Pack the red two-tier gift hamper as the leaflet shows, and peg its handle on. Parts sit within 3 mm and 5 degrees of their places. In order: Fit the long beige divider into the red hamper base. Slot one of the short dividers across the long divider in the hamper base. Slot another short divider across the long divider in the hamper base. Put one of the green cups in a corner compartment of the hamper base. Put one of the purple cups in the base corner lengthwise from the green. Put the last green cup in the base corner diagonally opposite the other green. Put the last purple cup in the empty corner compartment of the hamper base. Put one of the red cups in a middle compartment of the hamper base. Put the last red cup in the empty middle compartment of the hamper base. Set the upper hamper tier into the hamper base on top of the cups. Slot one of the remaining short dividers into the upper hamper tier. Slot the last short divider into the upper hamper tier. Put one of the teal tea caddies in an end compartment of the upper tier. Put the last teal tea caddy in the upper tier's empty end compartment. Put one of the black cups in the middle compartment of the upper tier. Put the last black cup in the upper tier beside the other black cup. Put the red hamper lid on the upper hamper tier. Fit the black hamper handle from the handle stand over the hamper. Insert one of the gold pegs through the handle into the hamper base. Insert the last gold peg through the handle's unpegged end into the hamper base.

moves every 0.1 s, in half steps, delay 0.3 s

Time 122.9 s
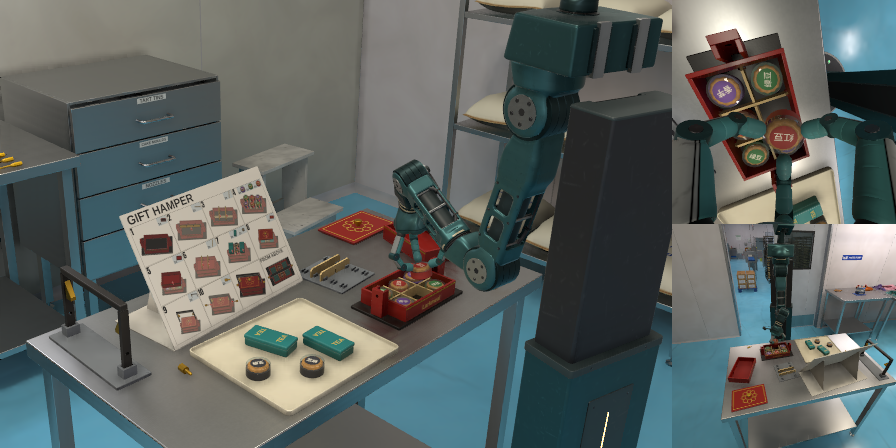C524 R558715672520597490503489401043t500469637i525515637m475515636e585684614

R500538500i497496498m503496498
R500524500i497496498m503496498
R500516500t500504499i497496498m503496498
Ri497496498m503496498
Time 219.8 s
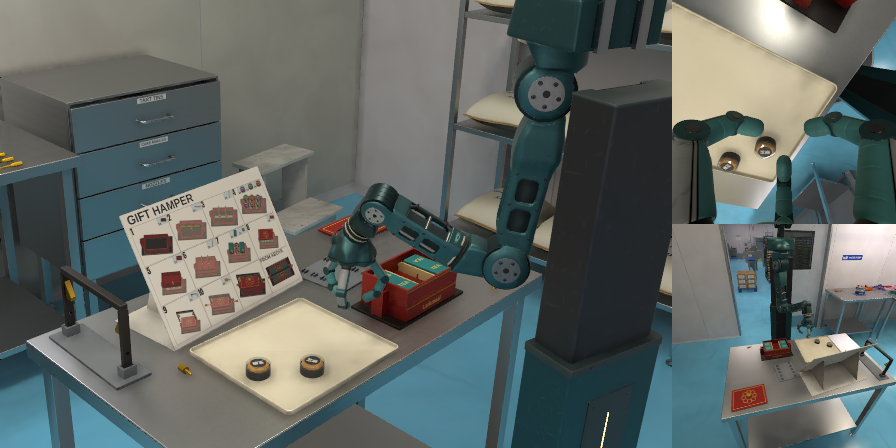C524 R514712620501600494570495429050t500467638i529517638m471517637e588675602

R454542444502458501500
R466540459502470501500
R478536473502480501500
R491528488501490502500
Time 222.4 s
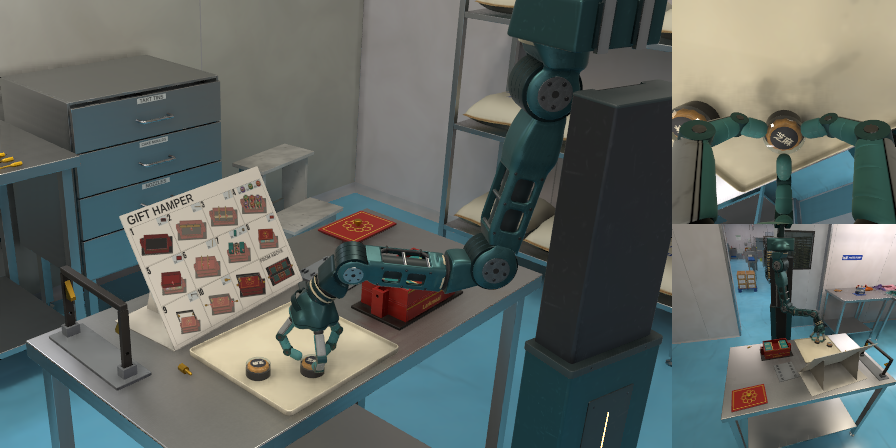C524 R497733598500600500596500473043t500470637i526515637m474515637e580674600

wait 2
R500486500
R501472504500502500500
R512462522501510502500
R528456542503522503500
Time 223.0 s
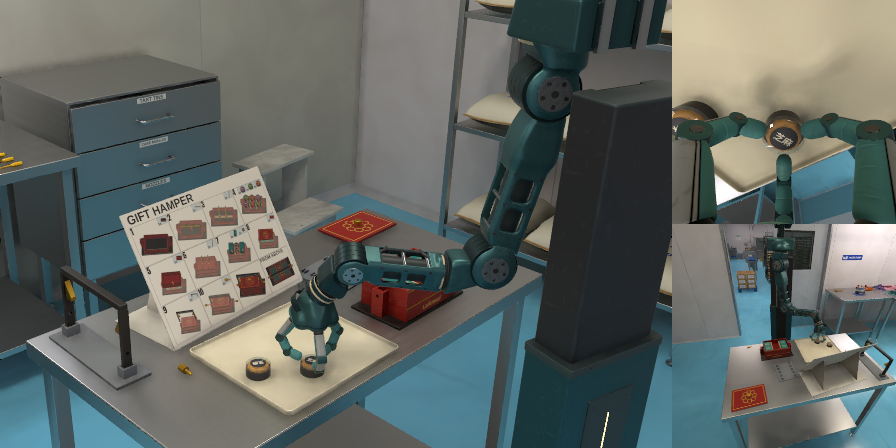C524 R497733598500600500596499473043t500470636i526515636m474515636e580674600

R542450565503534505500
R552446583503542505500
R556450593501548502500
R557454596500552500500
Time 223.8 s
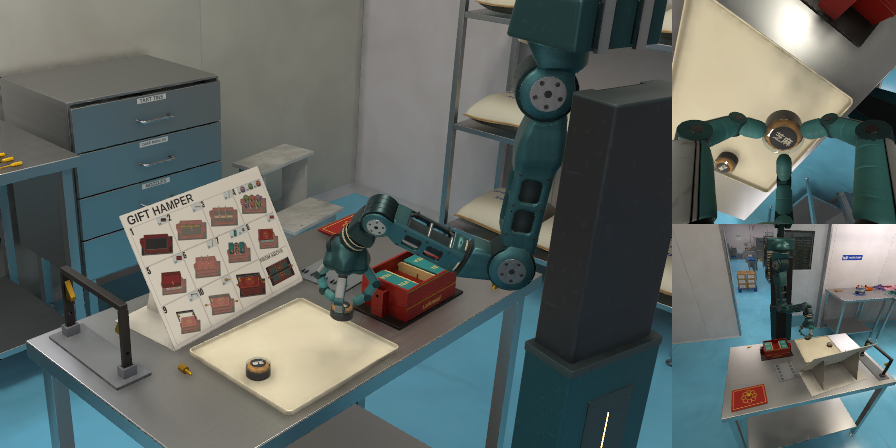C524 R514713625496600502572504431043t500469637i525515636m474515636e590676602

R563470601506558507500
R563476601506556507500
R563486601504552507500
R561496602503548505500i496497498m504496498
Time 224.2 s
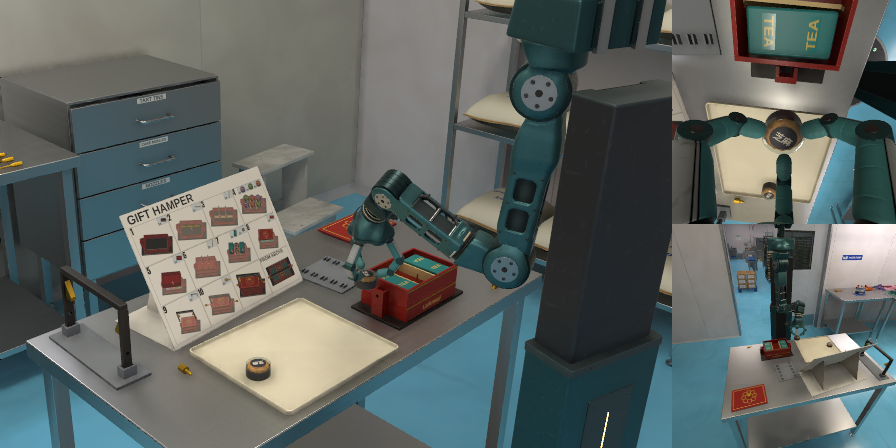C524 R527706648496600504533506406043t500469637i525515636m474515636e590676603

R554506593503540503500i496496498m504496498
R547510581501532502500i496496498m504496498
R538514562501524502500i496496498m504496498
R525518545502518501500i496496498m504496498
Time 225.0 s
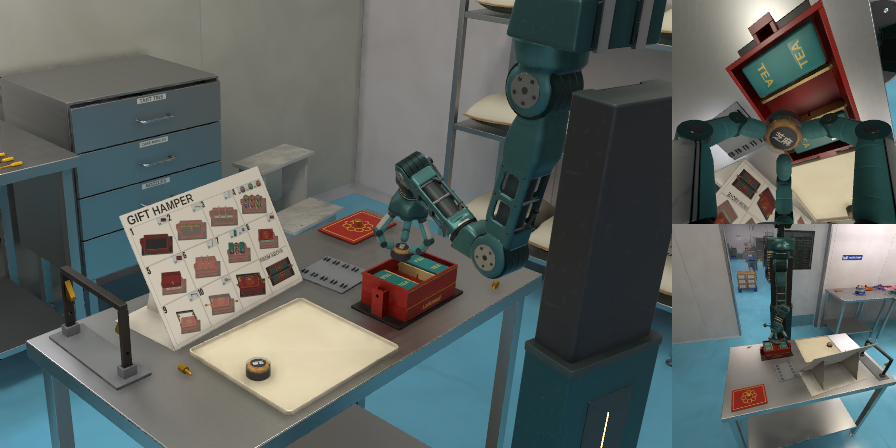C524 R547707681493599510479508402043t500469637i525515636m474515636e587675611

Ri496496498m504495498
Ri497496498m504495498
Ri497496498m504495498
Ri497496498m504495497
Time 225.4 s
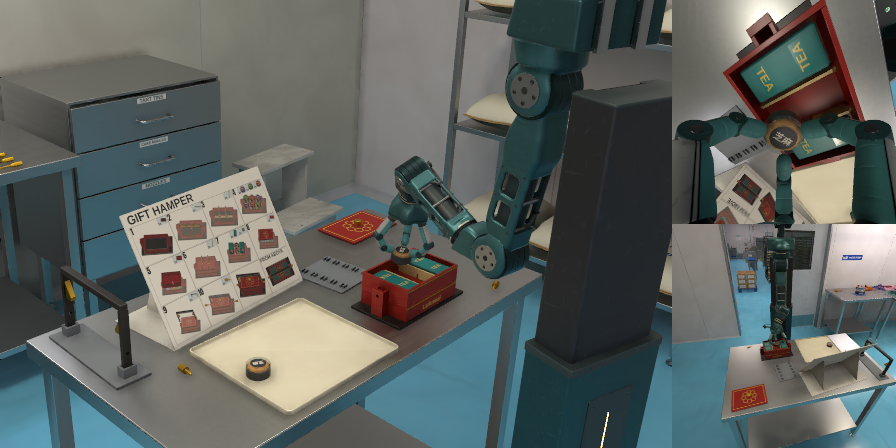C524 R548709682493599510478508403043t500470637i525515637m474515637e587675610

Ri497496498m504495497
Ri497496498m504495497
Ri497496498m504495497
Ri497496498m504495497
R500502500i497496498m504495497
R500518500i497496498m504495497
R500534500t500503498i497496498m504495497
R502540499i497496498m504495497
R502538499i497496498m504495497
R500530500i497496498m504495497
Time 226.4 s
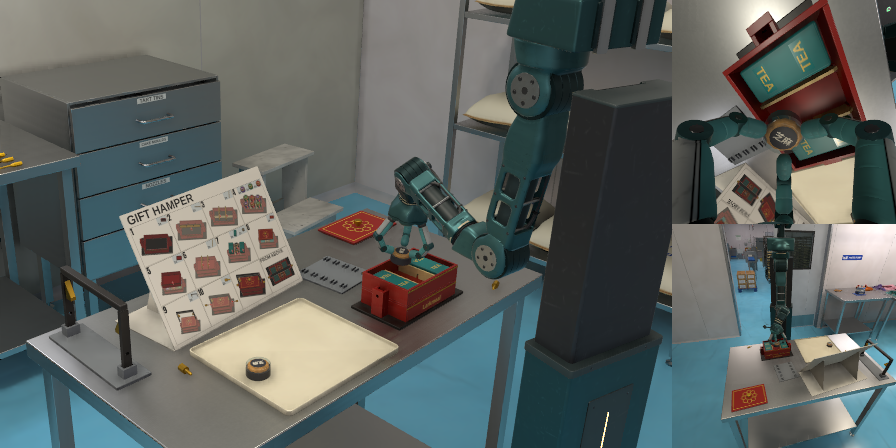C524 R548711682493599510478509403043t500470637i525515637m474515637e587675610

R500520500i497496498m503495497
Ri497496498m503495497
R500502500t500503499i498497499m503496498
Rt500501500i499499500m501499500
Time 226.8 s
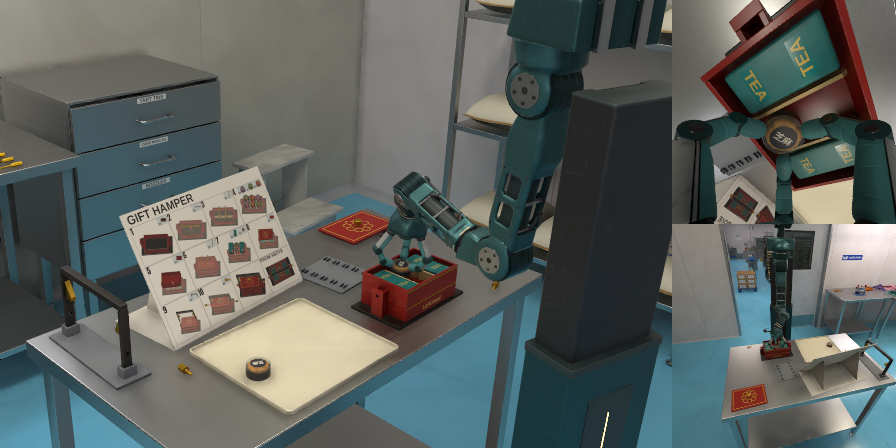C524 R548719682493599510478508403043t500470636i525515637m474515637e589675609

Rt500499500i501500500m499500500
Rt500498500i501501500m499501500
Rt500497500i502501500m498501500
Ri503502501m498501501
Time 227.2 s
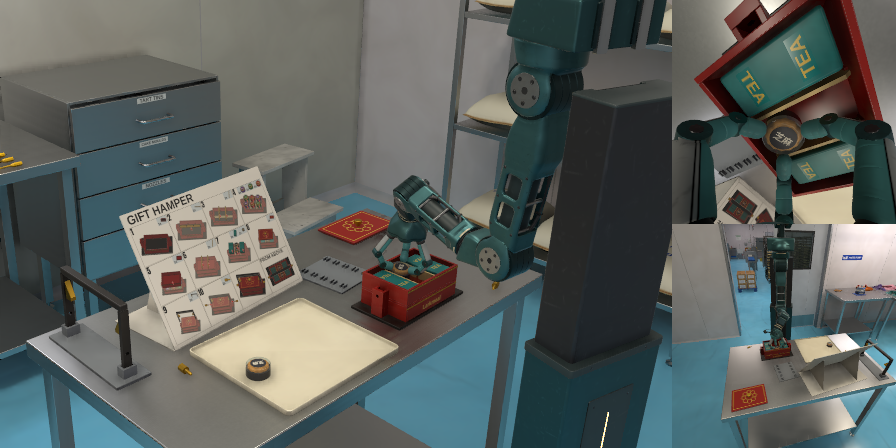C524 R548720682493599510478509403043t500470637i525515637m474515636e589675608

hold
Ri501501500
Rt500501501
hold
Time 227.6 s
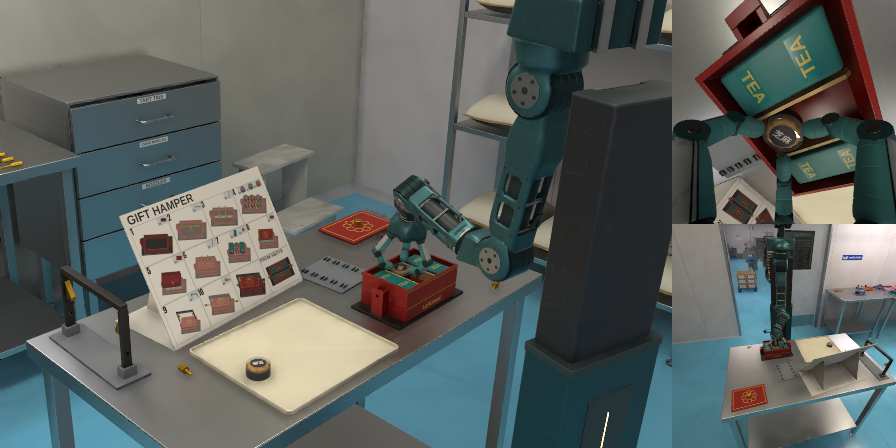C524 R548720682493599510478509403047t500467637i527516637m473516637e589675608

Rt500501500
R500496500
R500480500
R495464495500498500500t500499501i501500501m499501501
R471462470500488500500
R444468445499478498500
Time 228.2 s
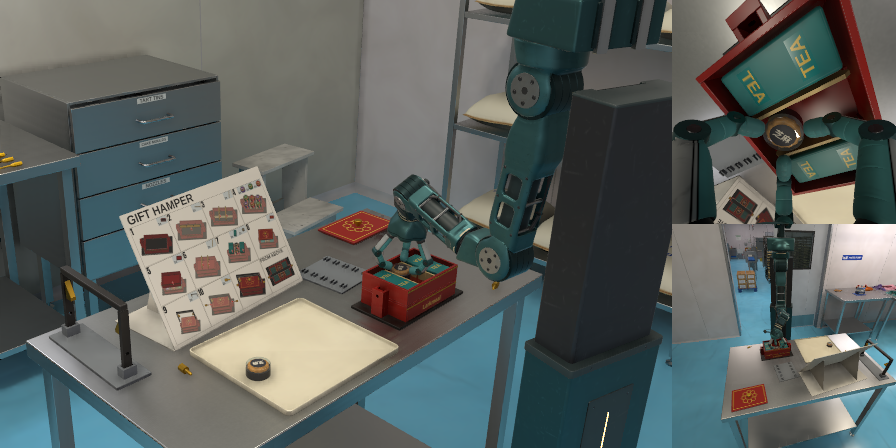C524 R548719682493599510478508403048t500468637i528516637m472516637e589675608

R426476425499470496500
R417482417499464498500
R417486415499460498500
R418492412499456496500
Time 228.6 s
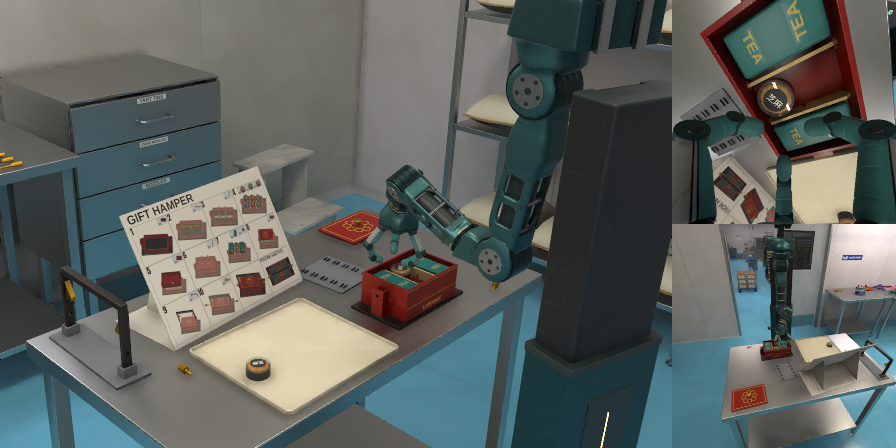C524 R539712674493599510490509401050t500467638i529517638m471517638e588675608

R420498412499450496500
R422506409498444494500
R423510407498446492500
R423512407498450492500
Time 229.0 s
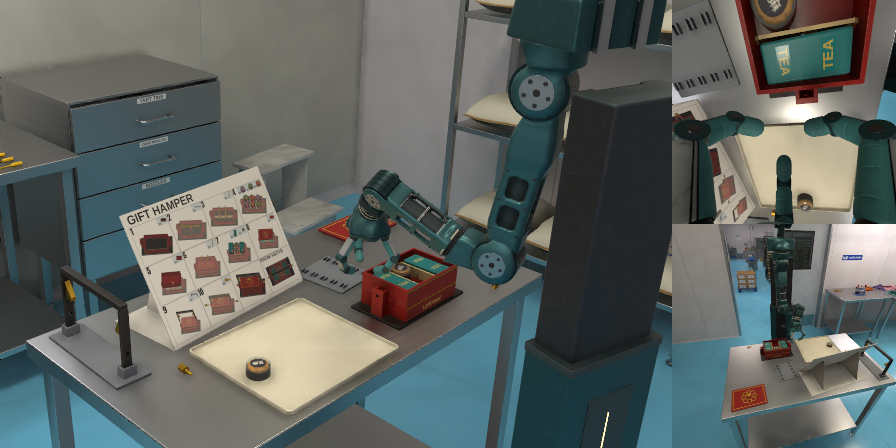C524 R521709654494599508521509403050t500467638i529517638m471517638e585675606

R423514405498454492500
R423514407498458492500
R422520411498460494500
R423526413497458497500
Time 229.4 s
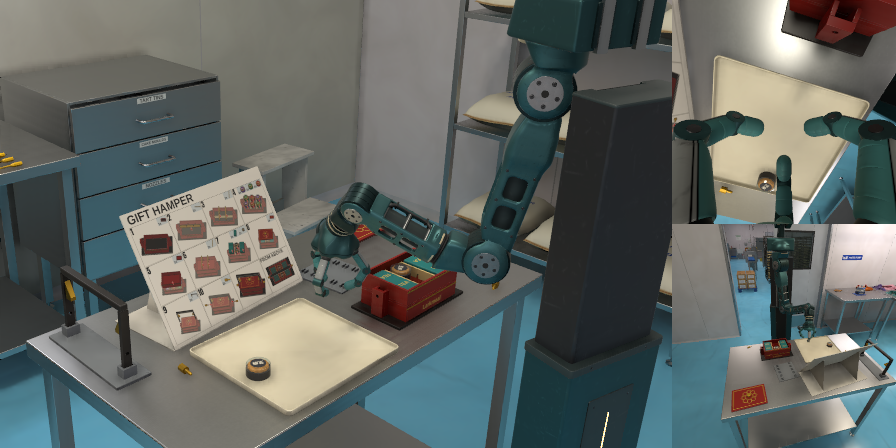C524 R504711634497600506558506419050t500467638i529517638m471517638e579674605

R423530413495456497500
R426534416494458500500
R435536426494460502500
R444534438494464502500
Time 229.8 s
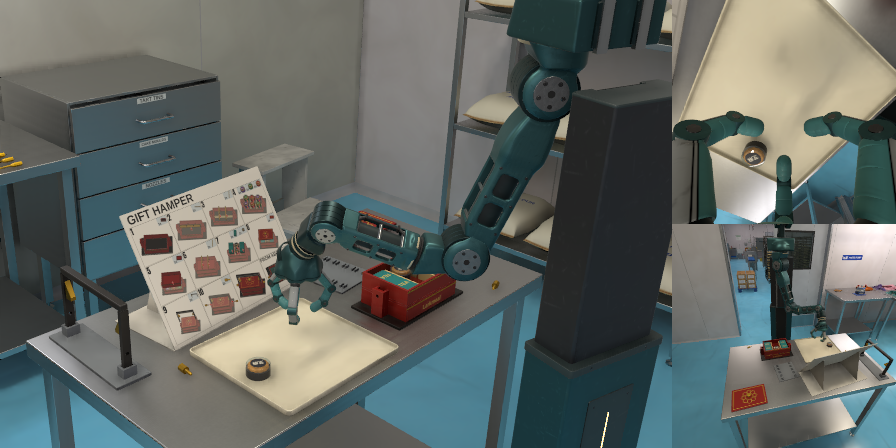C524 R487716614501600504581502441050t500467638i529517638m471517638e567671602

R456530454494472502500
R471528469496482501500
R486526485499490502500
R495520497
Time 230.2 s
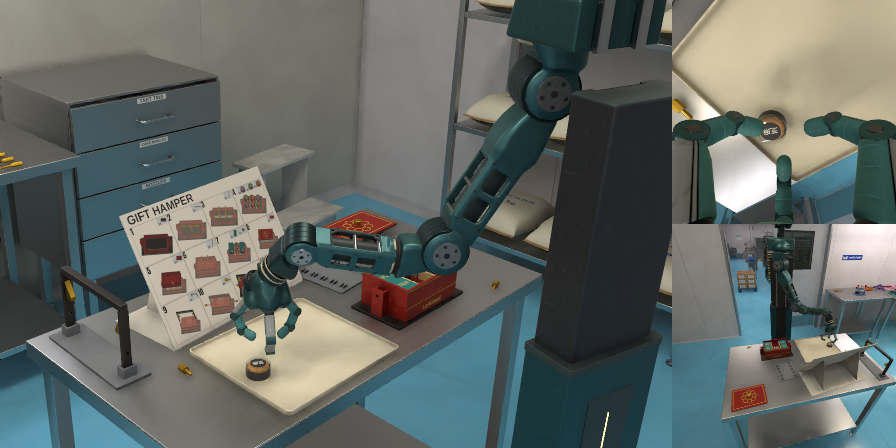C524 R473724598501600501594499467050t500467638i529517638m471517638e556667598

R500512500
hold
hold
hold
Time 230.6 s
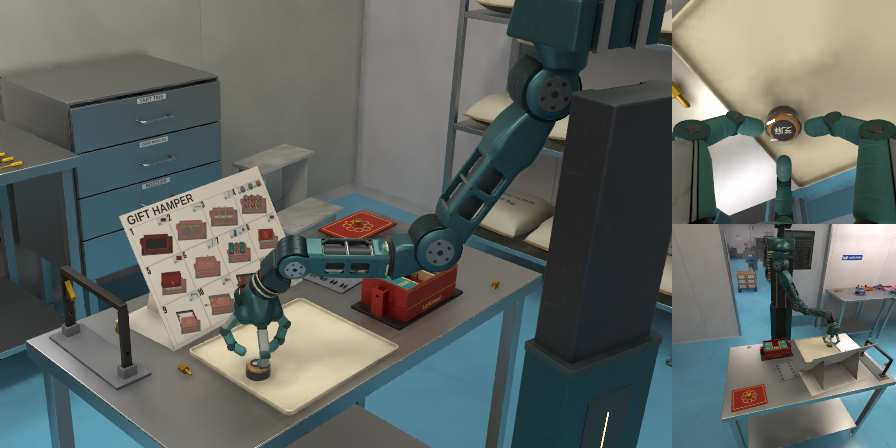C524 R470729595500600500596500474050t500467638i529517638m471517638e553664597

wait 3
R500510500
R499520498
R499520498
R500514500
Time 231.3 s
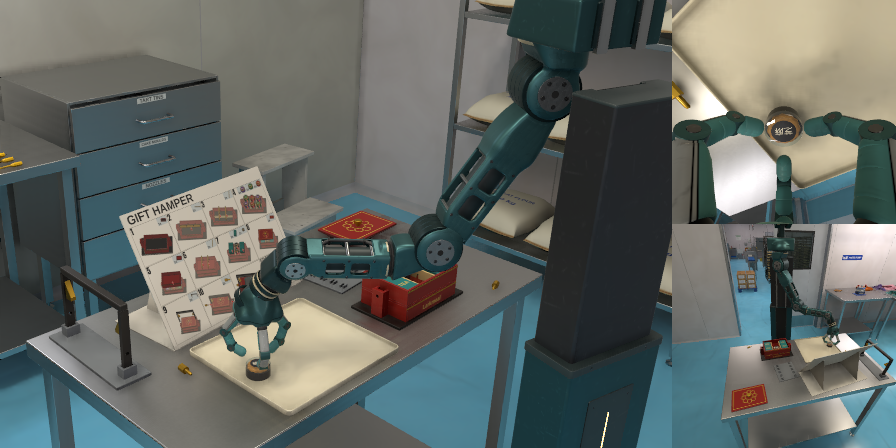C524 R470729595500600500596500473050t500467638i529517638m471517638e553665597

hold
hold
Rt500503498i498499498m502499498
Rt500509498i493496498m507496498
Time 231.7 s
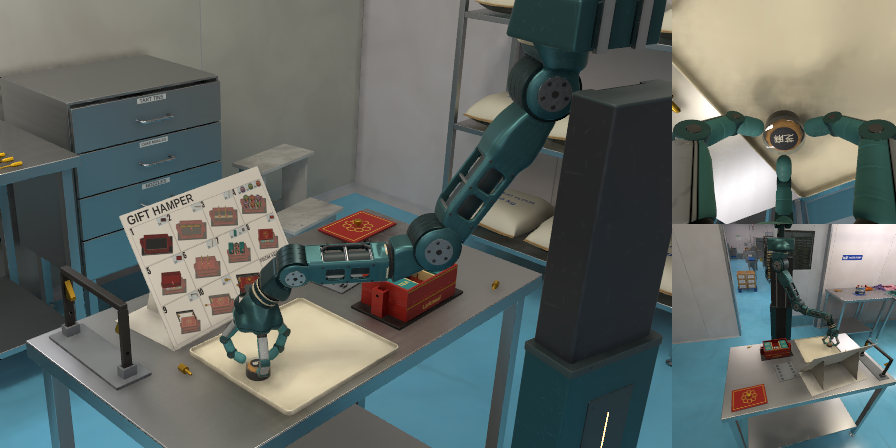C524 R470733595500600500596500473050t500467638i529517638m471517638e552664597

Rt500512499i490494499m510494499
Rt500506500i490494500m507496500
Rt500497500i497498498m503498498
Rt500499497i495497495m505497495
hold
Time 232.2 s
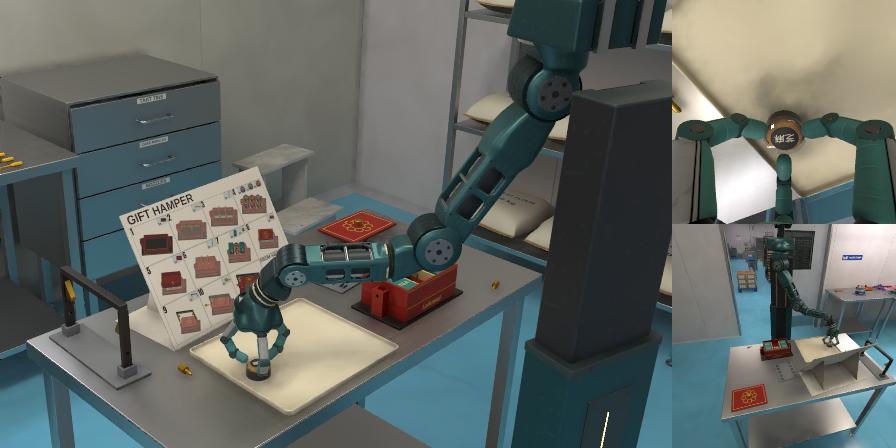C524 R470733595500600500596500473043t500472637i526515637m474515638e552664597

Rt500501499
hold
hold
R500488500
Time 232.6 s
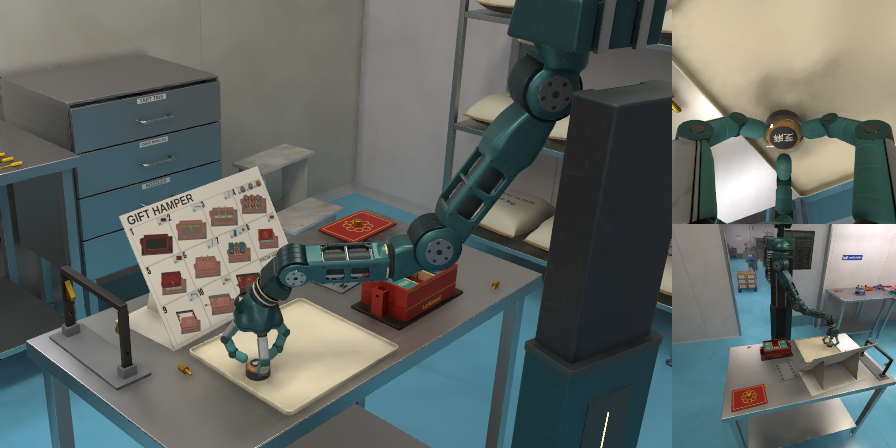C524 R470733595500600500596500473043t500470637i526515636m474515637e552664597

R503472503498502499500
R518462520498514499500t500502499
R540460541499528498500
R560454562497542497500
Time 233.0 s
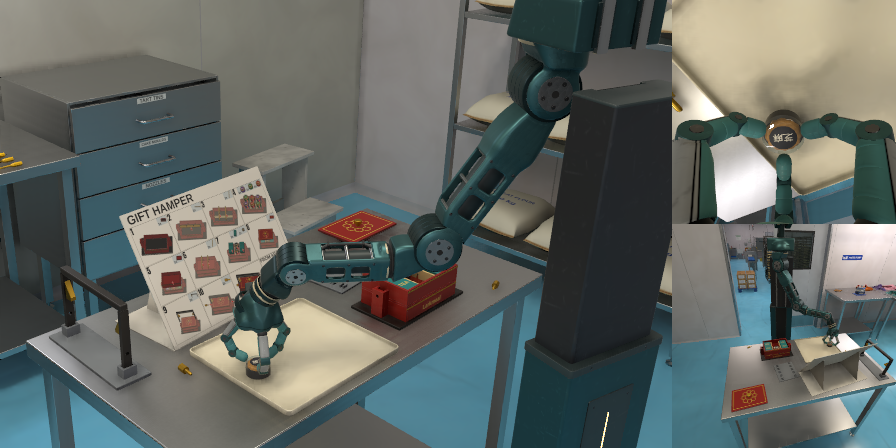C524 R470731595500600500596500473043t500469637i525515636m474515636e552664597

R574450575497552495500i496497498
R582452581495556491500
R584456583495556489500
R587460584496556486500
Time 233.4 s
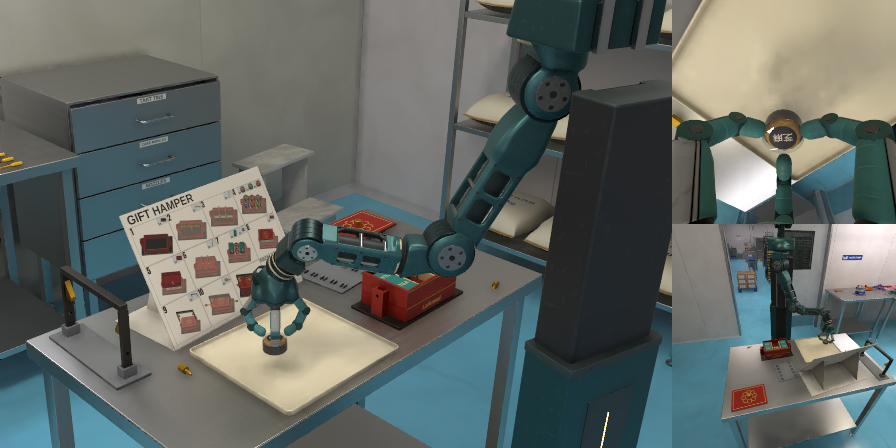C524 R480721605501600498587498450043t500469637i525515636m474515636e559668599

R589466584498556484500
R592470581498558484500
R594470580500560485500
R593468583503560489500
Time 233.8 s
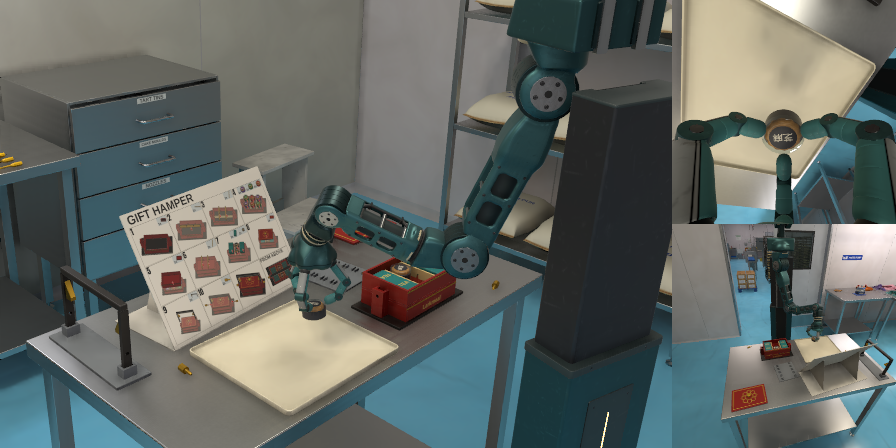C524 R500712623507599492558490419043t500469637i525515636m474515636e568671604

R591466583506560490500
R593474585506558490500m504497498
R593484585506554490500t500503498m504497498
R593496585505548488500i496497498m504497498
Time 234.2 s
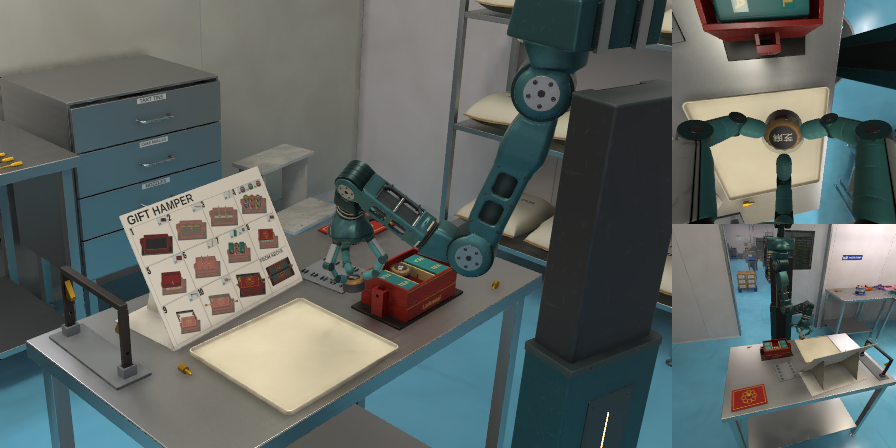C524 R520705640510599488516486402043t500469637i525515636m474515636e573673609

R593504585505544486500i497497499m504497498
R587508578503538487500i497497499m504496498
R574512567501530489500i497497499m504496498
R558516553502522491500i497497498m504496498
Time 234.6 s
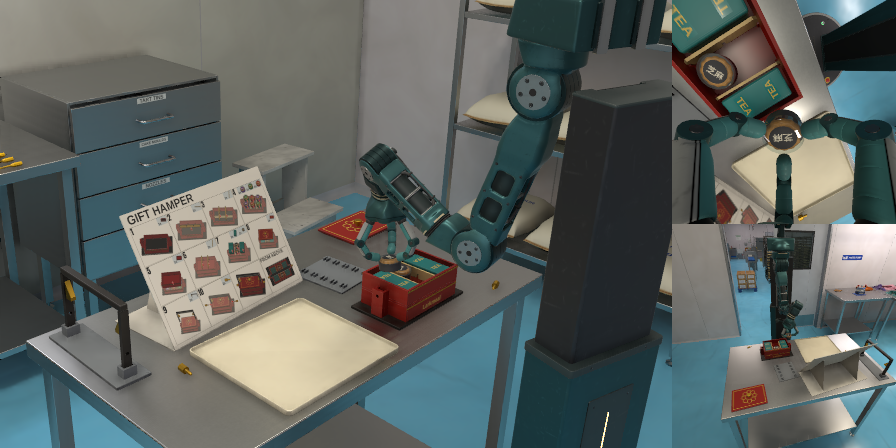C524 R541702658512598486476490404043t500469637i525515636m474515636e577673613

R541518539502516493500i497497498m504496498
R522520521503508495500i497497498m504496498
R506520507i497497498m504496498
R500512500i497497498m504496498
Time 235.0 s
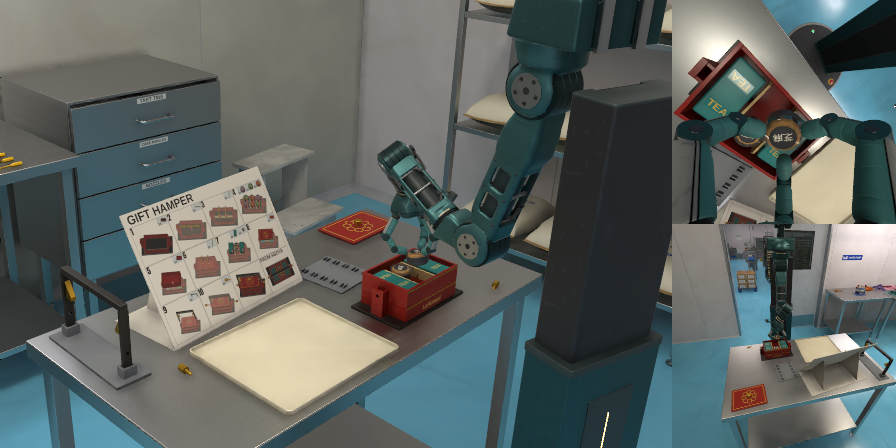C524 R556705671515598484455492411043t500469637i525515636m474515636e579673618

Ri497497498m504496498
Ri497496498m504496498
Ri497496498m504496498
Ri497496498m504496498
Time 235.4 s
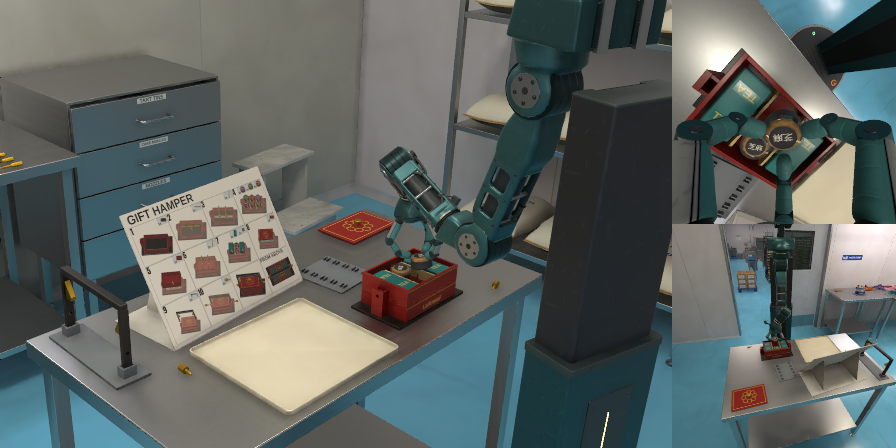C524 R558709673516597484453494412043t500469637i525515636m474515636e580673619

Ri497496498m504496498
R500500500i497496498m504496498
Ri497496498m504496498
Ri497496498m504496497
Ri497496498m504496497
R500502500i497496498m504496498
R500518500i497496498m504496498
R499534498i497496498m504496498
R499540498i497496498m504496498
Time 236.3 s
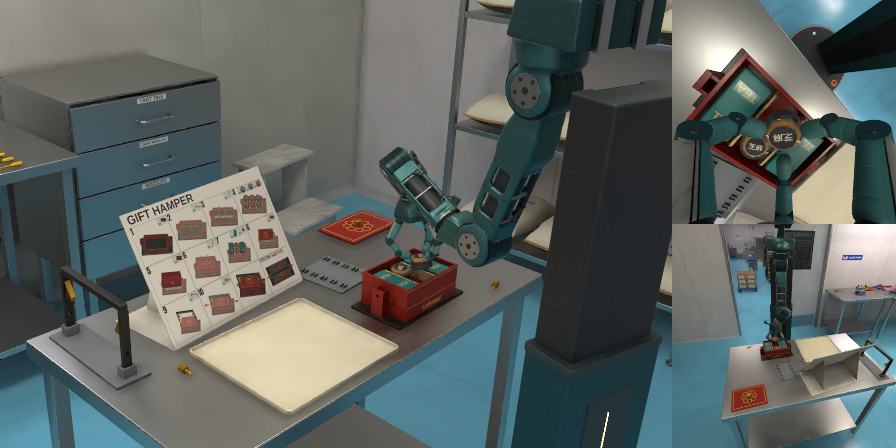C524 R558709673516597485453494412043t500469637i525515636m474515636e580673619

R500538500i497496498m504496498
R500530500i497496498m503496498
R500520500i497496498m503496498
R500510500i497496498m503496498
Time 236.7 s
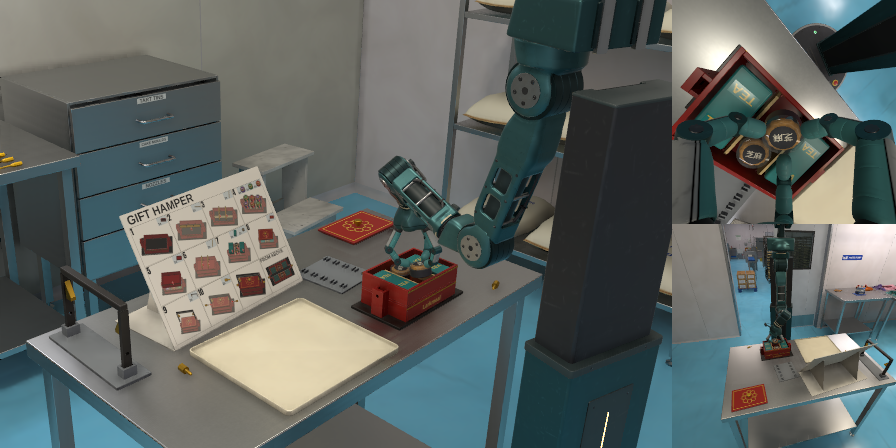C524 R557715673517597484453494412043t500469637i525515636m474515637e581673617

Ri498497499m503497499
Rt500501500i499499500m501499500
Rt500499500i501500500m499500500
Rt500498500i501501500m499501500
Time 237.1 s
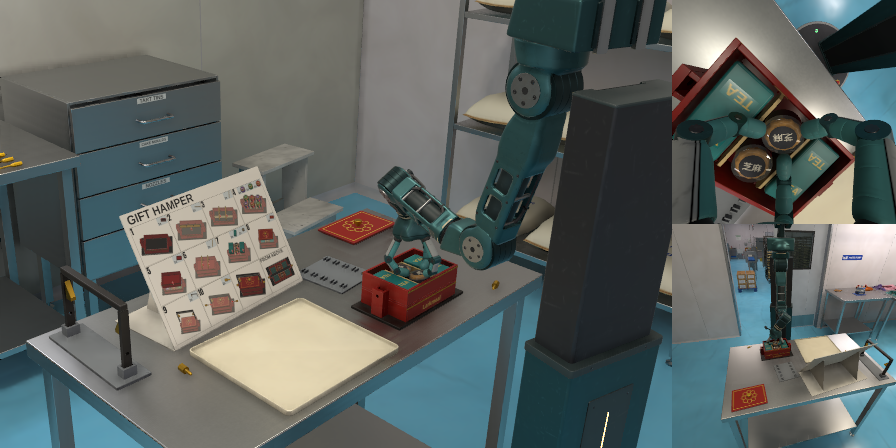C524 R557720673516597484453494412043t500469637i525515636m474515637e582673617

Rt500497500i502501500m498501500
Ri503502500m497501500
Rt500499500
hold
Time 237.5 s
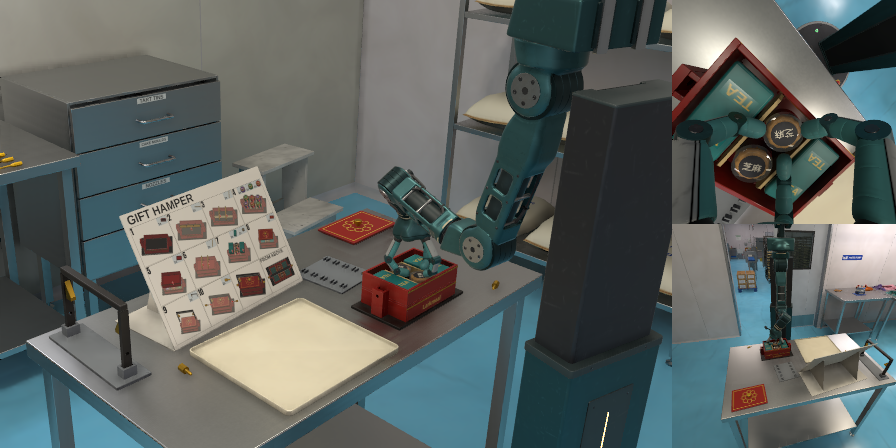C524 R557720673516597485453494412044t500468637i526515637m474515637e582673617

Rt500501500
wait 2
R500480500
R497458503
R481438515501498502500
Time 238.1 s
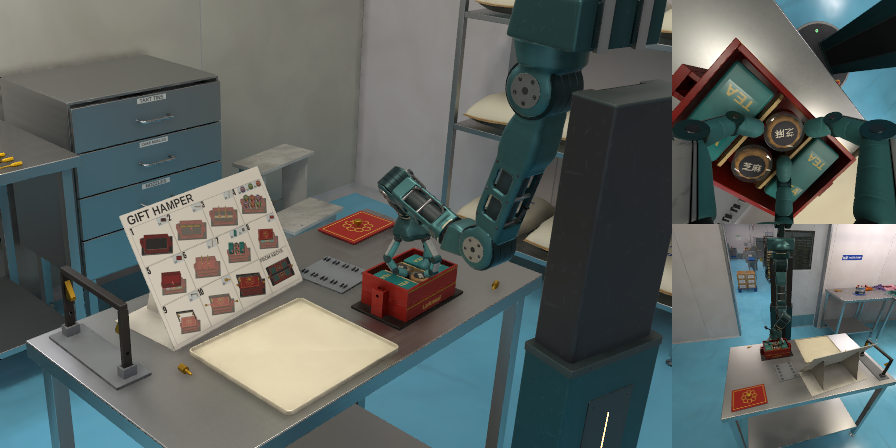C524 R557720673516597485453494412049t500467637i529516637m472516637e582673617

R464424528501494504500
R450416536502488506500
R441410543503484510500
R440410545503476512500
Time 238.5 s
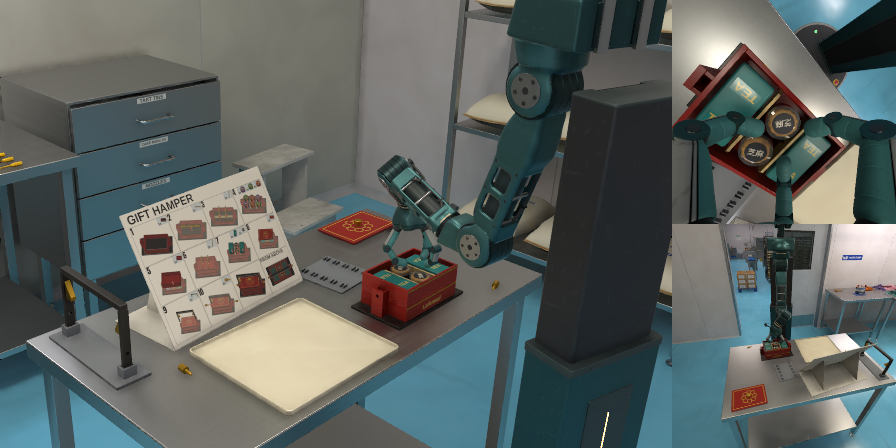C524 R556711674516598485454494412049t500467637i529517637m472516637e580672619

R440410547506470513500
R440410545508472512500
R438410546507476511500
R438412546505482509500
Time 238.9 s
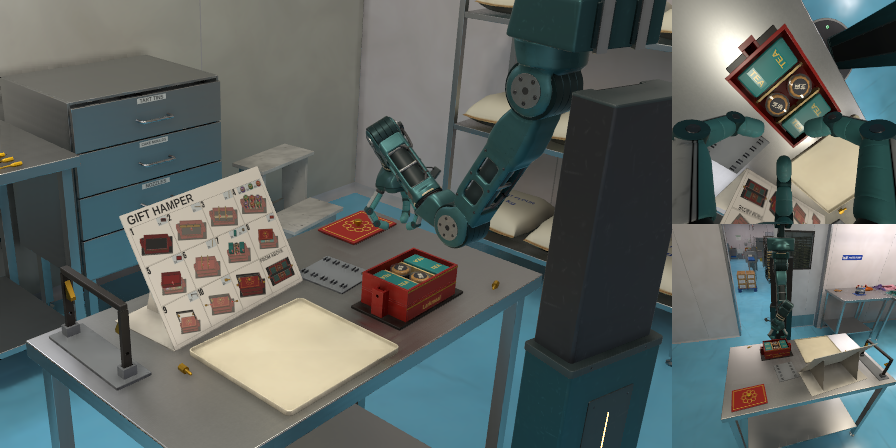C524 R543692684511599489466493406049t500467637i529517637m472516637e569667630

R440416545504486507500
R445424542504488507500
R454434535505488505500
R464446526505490505500
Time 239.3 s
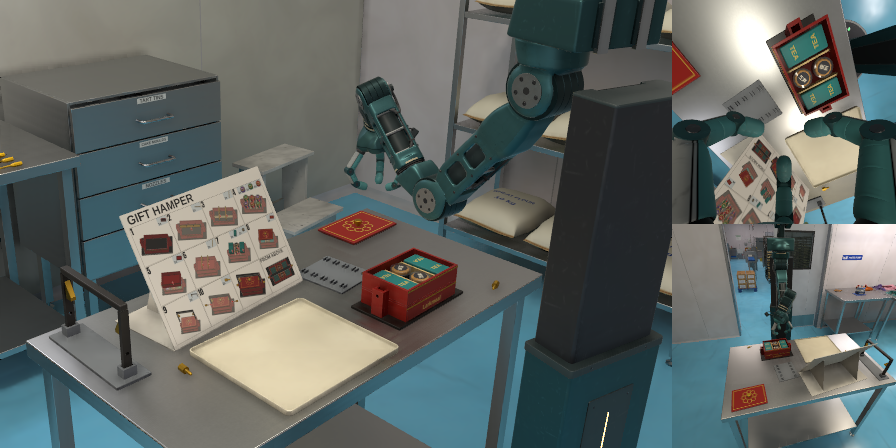C524 R530672694505600495484496401049t500467637i529517637m472516637e558656642

R470458520503490503500
R481472515503494503500
R488482509502496501500
hold
